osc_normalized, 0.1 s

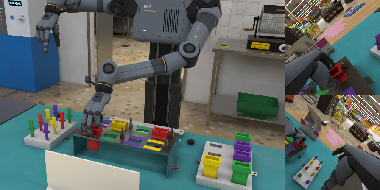R 463 -392 370, 0 0 -100, 100 0 0, 71, tips 17 -13 122, 29 105 124, 6 44 75, -13 40 67. L 627 -140 116, 1 0 -100, -100 7 0, 45, tips 16 -16 124, 26 -77 124, 6 -77 125, -13 -40 66. Base. Camera 1538 260 622, -91 -22 -35, -25 97 4

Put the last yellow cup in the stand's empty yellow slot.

[0.000, 0.000, 0.000, 0.000, 0.000, 0.000, -0.48, 0.000, 0.000, 0.000, 0.000, 0.000, 0.000, 0.000, 0.000, 0.000, 0.000, 0.000, 0.000, 0.001, 0.002, 0.035, 0.000, 0.000, 0.000, 0.07, 0.000, 0.000, 0.000, 0.000, 0.000, 0.000, 0.000, 0.000, 0.000, 0.000, 0.000, 0.000, 0.000, 0.000, 0.000]
